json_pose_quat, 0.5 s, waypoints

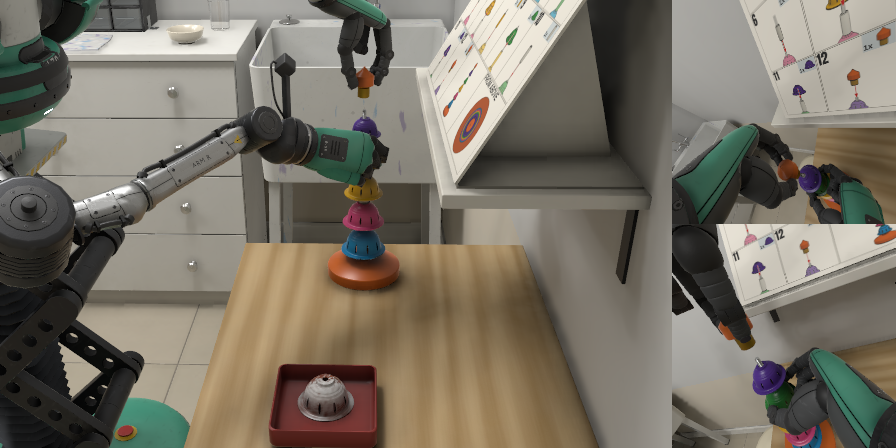R 586 2 211, 22 81 -55, 96 -26 1, 22, tips 17 20 124, 16 71 125, 7 43 67, -9 40 60, -21 40 54. L 588 8 337, 0 0 -100, -77 -64 0, 23, tips 15 -25 124, 24 -63 125, 6 -63 125, -10 -43 56, -22 -42 51. Base. Camera 590 -1102 653, -4 89 -45, 100 4 -1
{"right": {"position": [0.586, 0.002, 0.211], "rotation": [0.286, -0.698, -0.535, -0.380], "gripper": 0.022, "thumb": [0.017, 0.020, 0.124], "index": [0.016, 0.071, 0.125], "middle": [0.007, 0.043, 0.067], "ring": [-0.009, 0.040, 0.060], "little": [-0.021, 0.040, 0.054]}, "left": {"position": [0.588, 0.008, 0.337], "rotation": [0.000, 0.906, -0.423, 0.002], "gripper": 0.023, "thumb": [0.015, -0.025, 0.124], "index": [0.024, -0.063, 0.125], "middle": [0.006, -0.063, 0.125], "ring": [-0.010, -0.043, 0.056], "little": [-0.022, -0.042, 0.051]}, "base": [0.000, 0.000, 0.000]}

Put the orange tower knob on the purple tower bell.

{"right": {"position": [0.586, 0.002, 0.206], "rotation": [0.287, -0.700, -0.535, -0.376], "gripper": 0.007, "thumb": [0.016, 0.041, 0.119], "index": [0.018, 0.051, 0.120], "middle": [0.007, 0.044, 0.063], "ring": [-0.010, 0.041, 0.057], "little": [-0.021, 0.041, 0.052]}, "left": {"position": [0.587, 0.007, 0.336], "rotation": [-0.002, 0.971, -0.237, 0.003], "gripper": 0.007, "thumb": [0.016, -0.041, 0.120], "index": [0.022, -0.054, 0.123], "middle": [0.006, -0.055, 0.122], "ring": [-0.011, -0.043, 0.055], "little": [-0.021, -0.042, 0.051]}}
